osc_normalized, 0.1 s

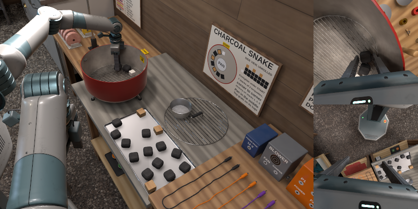R 380 -81 442, 0 0 -100, 0 100 0, 128. L 382 833 102, 0 0 -100, -1 100 0, 54. Base. Camera 578 -453 1034, 3 72 -70, 100 -1 3

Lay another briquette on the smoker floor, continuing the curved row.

[0.000, 0.000, 0.000, 0.000, 0.000, 0.000, -1.00, 0.000, -0.013, 0.059, 0.000, 0.000, 0.000, 0.15, 0.000, 0.000, 0.000]
